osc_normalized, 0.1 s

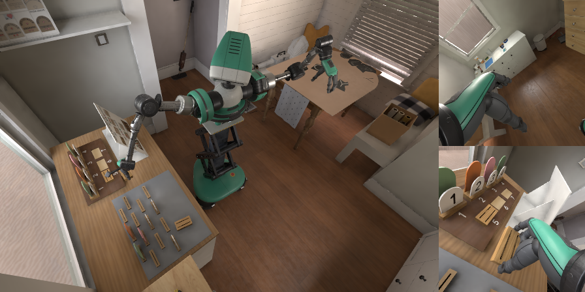R -3 -711 123, 1 -5 -100, -100 -9 0, 61, tips 15 -5 125, 16 98 126, 6 45 62, -10 43 56, -22 42 51. L 342 400 589, 0 -1 -100, -100 0 0, 96, tips 15 12 123, 21 -106 124, 4 -106 125, -13 -107 122, -28 -104 102. Base. Camera 821 -655 1268, -48 38 -79, 55 83 6

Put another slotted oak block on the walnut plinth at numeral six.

[0.001, -0.003, -0.002, 0.000, 0.000, 0.000, 0.05, 0.000, 0.000, 0.000, 0.000, 0.000, 0.000, 0.000, 0.000, 0.000, 0.000, 0.000, 0.000, 0.000, 0.000, 0.000, 0.000, -0.002, 0.001, 0.000, 0.000, 0.000, -1.00, 0.000, 0.000, 0.000, 0.000, 0.000, 0.000, 0.000, 0.000, 0.000, 0.000, 0.000, 0.000, 0.000, 0.000, 0.000, 0.013, -0.119, -0.047]
